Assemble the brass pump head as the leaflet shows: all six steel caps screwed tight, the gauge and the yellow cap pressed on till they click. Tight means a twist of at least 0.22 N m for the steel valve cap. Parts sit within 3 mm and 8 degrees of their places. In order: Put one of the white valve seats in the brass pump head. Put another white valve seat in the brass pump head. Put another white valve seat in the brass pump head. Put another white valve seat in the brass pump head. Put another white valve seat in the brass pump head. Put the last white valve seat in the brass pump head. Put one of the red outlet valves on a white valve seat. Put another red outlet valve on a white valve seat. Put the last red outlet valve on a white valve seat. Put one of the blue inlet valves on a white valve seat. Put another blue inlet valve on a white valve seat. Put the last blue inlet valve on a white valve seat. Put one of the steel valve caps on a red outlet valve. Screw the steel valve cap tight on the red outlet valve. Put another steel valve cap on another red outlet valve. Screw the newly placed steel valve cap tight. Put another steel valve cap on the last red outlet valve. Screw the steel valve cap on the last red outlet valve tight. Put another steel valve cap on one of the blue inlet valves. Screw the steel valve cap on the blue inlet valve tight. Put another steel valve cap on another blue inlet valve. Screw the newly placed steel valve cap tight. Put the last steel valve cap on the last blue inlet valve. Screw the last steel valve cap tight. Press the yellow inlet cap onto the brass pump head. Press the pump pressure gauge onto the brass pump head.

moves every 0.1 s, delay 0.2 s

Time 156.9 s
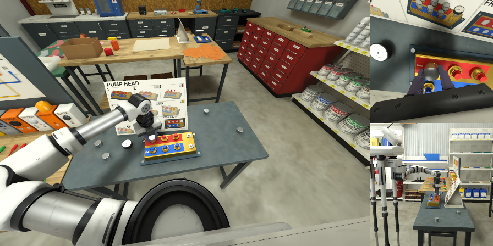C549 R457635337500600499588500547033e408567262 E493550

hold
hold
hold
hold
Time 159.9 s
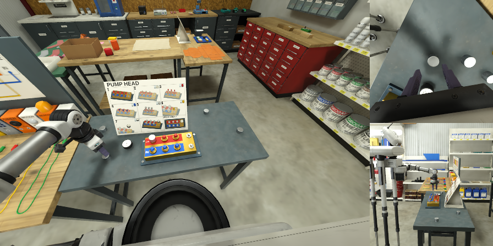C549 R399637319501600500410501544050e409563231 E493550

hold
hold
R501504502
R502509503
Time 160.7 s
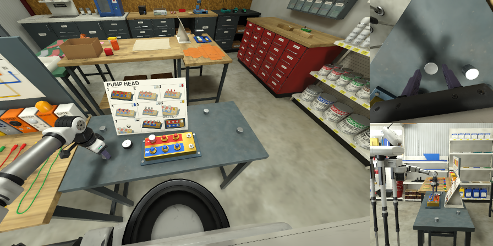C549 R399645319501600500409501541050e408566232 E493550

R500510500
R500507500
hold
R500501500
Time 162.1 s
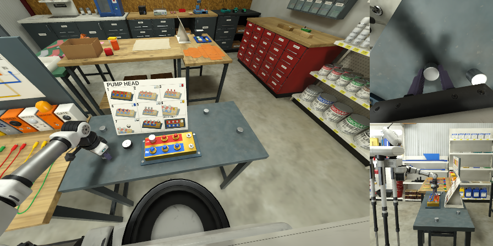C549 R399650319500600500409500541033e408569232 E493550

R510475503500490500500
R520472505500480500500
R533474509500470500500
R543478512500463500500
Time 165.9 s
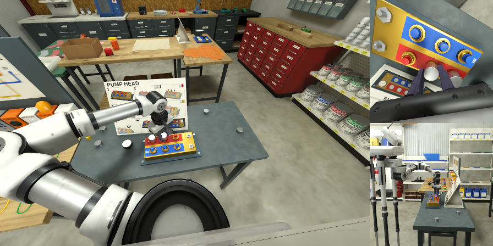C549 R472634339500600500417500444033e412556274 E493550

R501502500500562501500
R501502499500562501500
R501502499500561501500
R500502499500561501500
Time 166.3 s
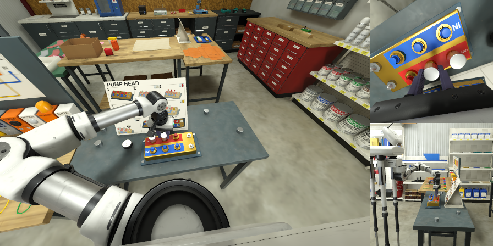C549 R472634339500600500405500530033e411560274 E493550

R500502499500562501500
R500502499500562502500
R500502499500561502500
R500502499500561501500
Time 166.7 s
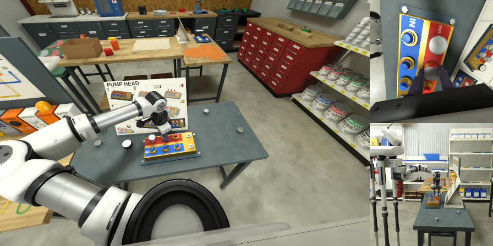C549 R472634339500600500463500593033e411562274 E493550

R500502499500562501500
R500502499500562501500
R500502499500561501500
R500502499500561501500e497509497
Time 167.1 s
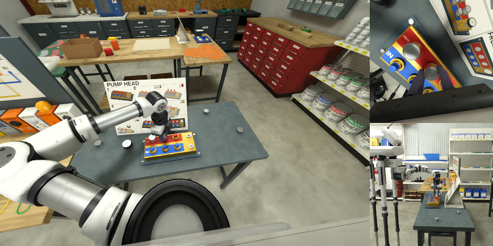C549 R472634339500600500550500587033e411564274 E493550

R500502499500562501500
R500502499500562501500
R500502499500559501512
R500502499500549501500
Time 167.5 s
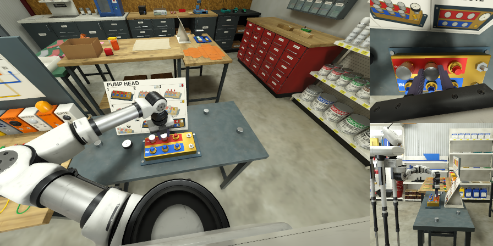C549 R472634339501600501599499516033e410567273 E493550

R500502499500534501500
R500502499500507501500
R500501500500481501500
R500500500500459500500
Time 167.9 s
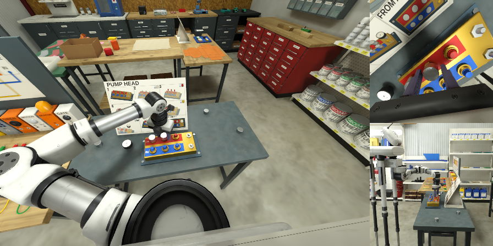C549 R472634339501600500595500470045e410568273 E493550

R500500500500446500500
R499499500500440499500e500498499
R500499500500439499500
R500499500500439499500
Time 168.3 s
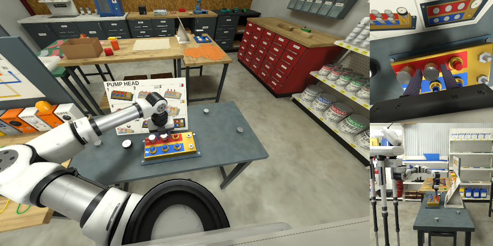C549 R472634339500600500592500539045e410566273 E493550

R500500500500439500500
R500500500500439500500
R500499500500439500500
R500499501500439499500e501497501
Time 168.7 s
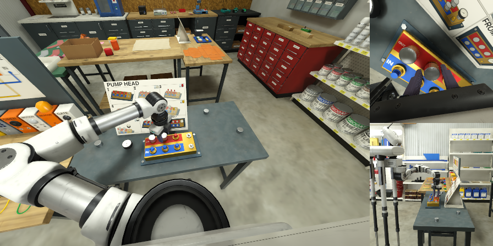C549 R472634339499600500527500596045e411564274 E493550

R500500501501439499500
R500500500501439499500
R500500499500439500500
R500500500500439500500
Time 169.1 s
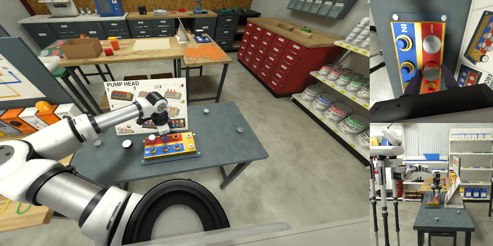C549 R472634339500600500441499581045e411562274 E493550

R500500500500439499500
R500500500500439499500e501497500
R500500500500439500500
R500500500500439500500
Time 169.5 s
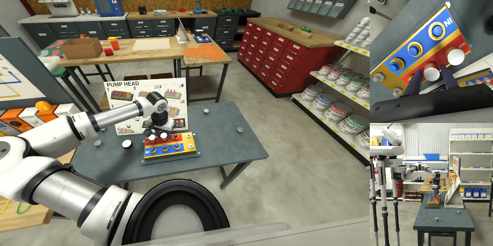C549 R472634339500600500400500505045e412559274 E493550

R500500500500439500500
R500500500501439499500
R500500500501439499500
R500500500500439499500e502493500
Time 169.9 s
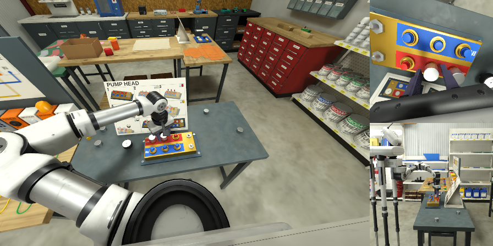C549 R472634339500600500434500425045e413555274 E493550

R500500500500441500500
R500500500500451500500
R500500500500465500478
R500499500500481500500
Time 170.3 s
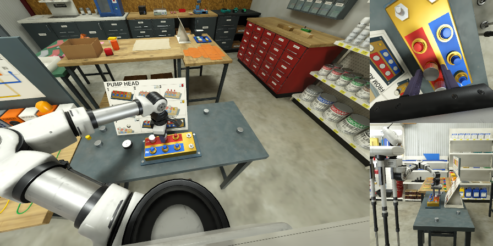C549 R472634339500600500511500401045e413551274 E493550

R500500500500493500500
R500500500
hold
hold
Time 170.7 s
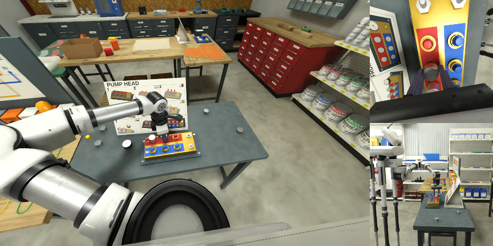C549 R472634339500600500528500404033e414550274 E493550

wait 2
R500500499500512500500
R500500499500527500500
R500500499500543500500e497511499
R500500499500555500500
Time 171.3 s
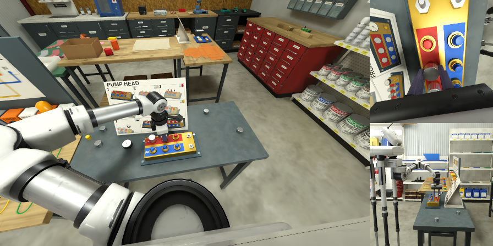C549 R472634339500600500516500401033e414551274 E493550

R500500499500560501500
R500500499500561501500
R500500499500562501500
R500500499500562501500
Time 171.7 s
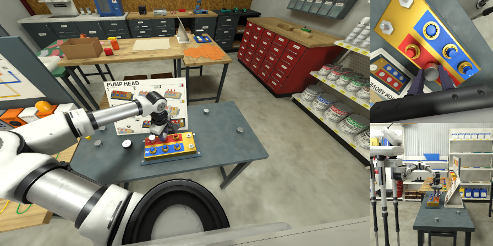C549 R472634339500600500442500419033e412556274 E493550

R500500499500562501500
R500500499500562501500e497511499
R500500499500562501500
R500500499500562501500
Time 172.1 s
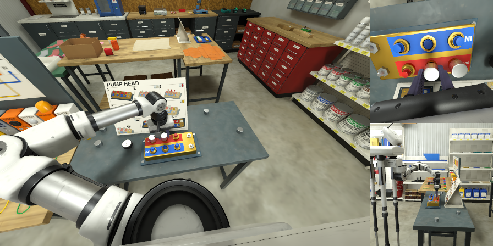C549 R472634339501600500400501495033e411559273 E493550

R500500499500562501500
R500500499501562501500
R500500499501562501500
R500500499501562501500
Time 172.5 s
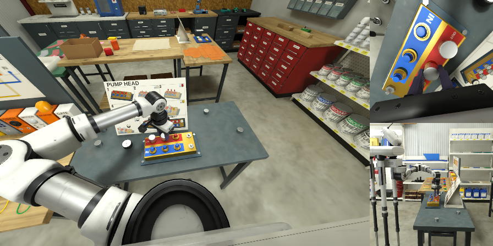C549 R472634339501600499434501575033e411562273 E493550

R500500499501562501500
R500500499501562501500
R500500499501562501500
R500500499501562500500
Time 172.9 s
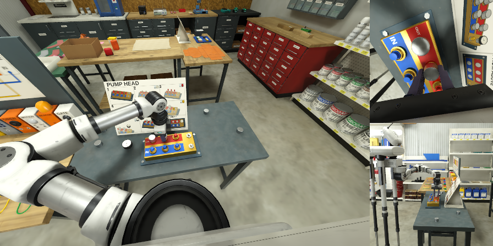C549 R472634339500600499517501599033e411564274 E493550

R500500499501562500500
R500500499501562500500e498508497
R500500499500561500500
R500500499500559500512
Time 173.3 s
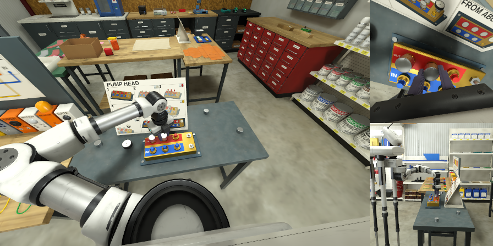C549 R472634339500600500588500548033e410566274 E493550

R500500499500549500500
R500500499500534500500
R500500499500508500500
R500500500500482500500
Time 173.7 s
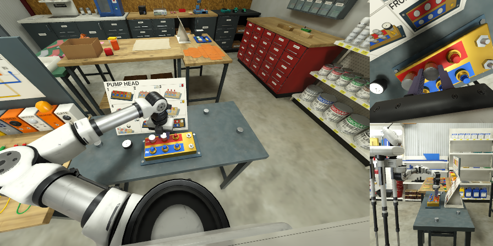C549 R472634339500600500597500474036e410568273 E493550

R500500500500460500500
R500500500500446500500
R500500500500440500500e500499500
R500500500500439500500
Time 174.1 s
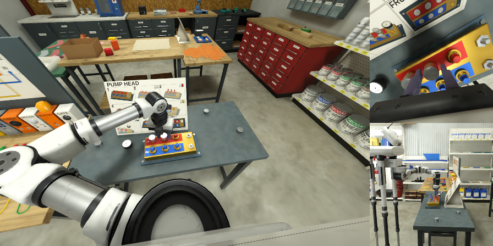C549 R472634339500600500600500507045e410567273 E493550

R500500500500439499500
R500500500500439499500
R500500500500439499500
R500500500500439500500
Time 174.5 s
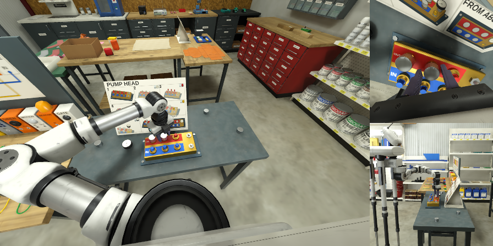C549 R472634339500600500557500582045e410565273 E493550

R500500500500439500500
R500500500500439499500e500497499
R500500500500439499500
R500500501500439499500
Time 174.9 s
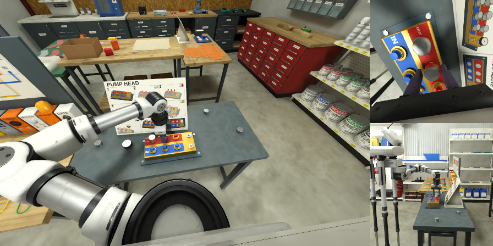C549 R472634339500600500471500596045e411563273 E493550

R500500501500439500500
R500500500500439500500
R500500500500439500500e501496501
R500500500500439499500
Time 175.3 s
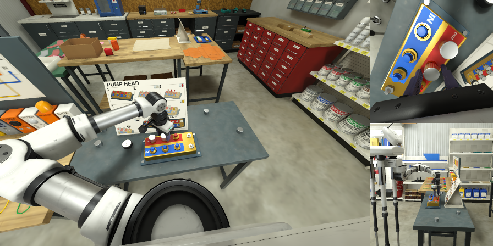C549 R472634339500600500407500537045e411560274 E493550

R500500500500439499500
R500500499500439500500
R500500500500439500500
R500500500500439499500
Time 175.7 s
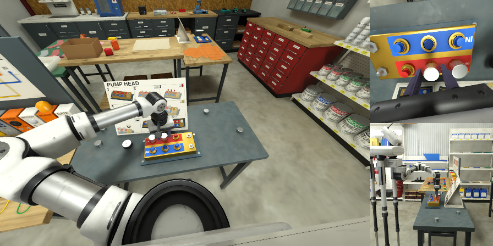C549 R472634339500600500413500450045e412557274 E493550

R500500500500439499500
R500500500500441500500
R500500500500451500500
R500499500500464500478e501497500
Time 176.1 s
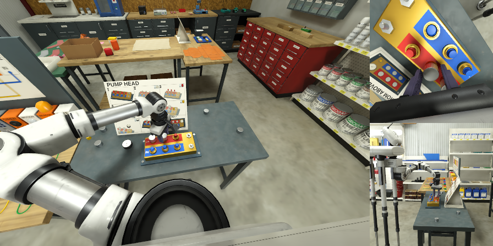C549 R472634339500600500484500401045e413553274 E493550

R500500500500481499500
R500500500500493500500
hold
hold
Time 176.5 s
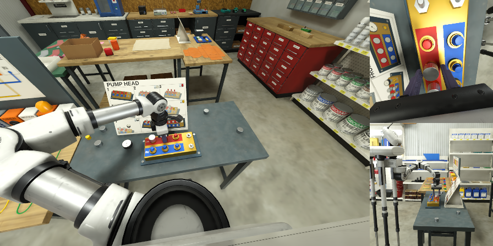C549 R472634339500600500528500404034e413552274 E493550

hold
hold
R501500500500513500500
R501500500500527500500
R500500499500543500500
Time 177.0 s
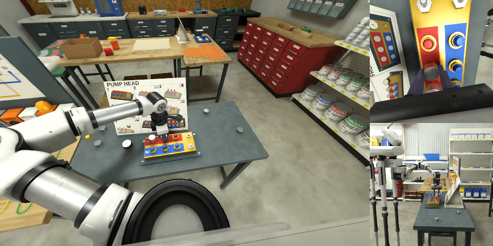C549 R472634339500600500522500403033e413552274 E493550

R500500499500555500500
R500500499500561501500
R500500499500562501500
R500500499500562501500
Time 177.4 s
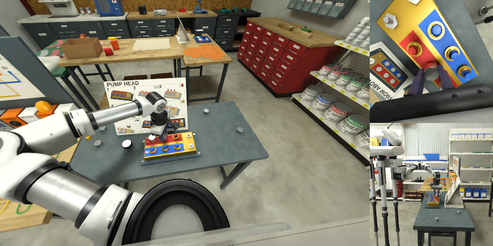C549 R472634339500600500452500412033e412555274 E493550

R500500499500562501500
R500500499500562501500e497510499
R500500499500562501500
R500500499500562501500
